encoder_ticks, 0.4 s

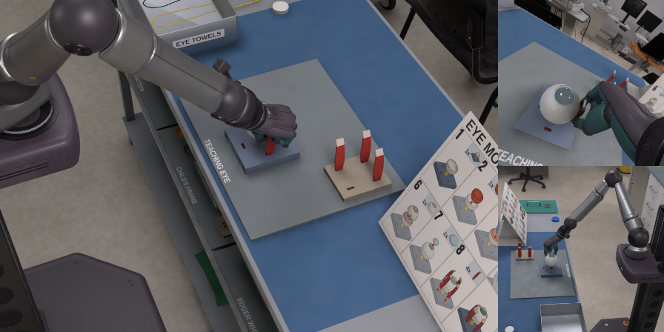R joints 62 46 40 111 15 5 -47, 522 -149 78, 1 20 -98, 100 -5 0, 8, tips 15 30 124, 15 61 125, 7 45 62, -10 43 56, -22 42 50. Torso joints 735. Base. Camera 33 -1201 1295, 26 61 -75, 92 -39 -1
2755,2569,2505,3306,2224,2102,1517,8,15,30,124,15,61,125,7,45,62,-10,43,56,-22,42,50,735,0,0,2048

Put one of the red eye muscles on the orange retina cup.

2746,2577,2499,3314,2219,2073,1513,0,16,44,120,18,47,121,7,45,62,-10,43,56,-22,42,50,735,0,0,2048
